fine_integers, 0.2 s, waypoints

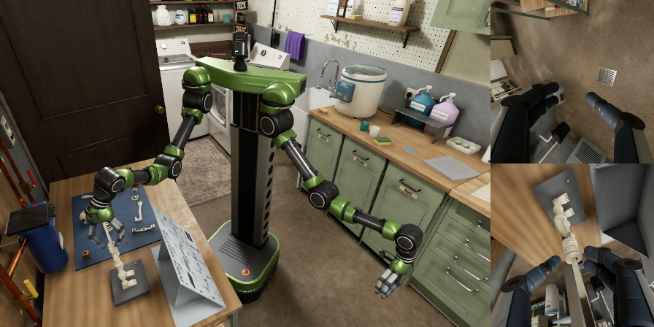R 787 -71 255, 16 37 -92, -68 71 16, 33, tips 0 -26 145, 12 26 146, -12 24 146. L 329 834 102, 60 -17 -78, -65 46 -60, 40, tips 0 29 146, 12 -28 147, -12 -28 147. Base. Camera 1125 692 1069, -71 -43 -55, -52 85 2
78701,-7055,25525,-10105,26321,4167,3343,0,-2556,14483,1152,2582,14644,-1152,2412,14594,32948,83433,10221,-12767,22506,-6457,3991,0,2911,14565,1152,-2810,14692,-1152,-2768,14671,0,0,0

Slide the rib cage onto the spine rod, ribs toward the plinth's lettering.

78697,-7053,25556,-10105,26317,4165,3704,0,-2714,14581,1151,2719,14634,-1151,2662,14590,32943,83427,10215,-12765,22503,-6458,4003,0,2841,14591,1151,-2847,14684,-1152,-2744,14699,-2,-4,-1
